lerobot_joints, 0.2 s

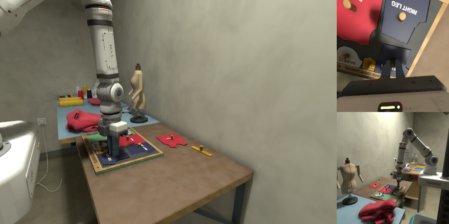R joints -31 42 132 -1 6 9, 380 194 33, 0 0 -100, 39 -92 0, 12. Torso joints 578. Base. Camera 228 -401 336, 53 81 -24, 84 -55 2
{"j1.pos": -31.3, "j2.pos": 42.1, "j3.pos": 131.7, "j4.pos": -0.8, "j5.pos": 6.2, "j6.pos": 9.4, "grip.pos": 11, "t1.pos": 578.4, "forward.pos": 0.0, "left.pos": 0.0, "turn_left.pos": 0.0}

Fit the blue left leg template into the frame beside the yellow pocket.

{"j1.pos": -31.3, "j2.pos": 42.6, "j3.pos": 131.5, "j4.pos": -0.9, "j5.pos": 5.8, "j6.pos": 9.4, "grip.pos": 0, "t1.pos": 578.4, "forward.pos": -0.2, "left.pos": 0.0, "turn_left.pos": 0.0}
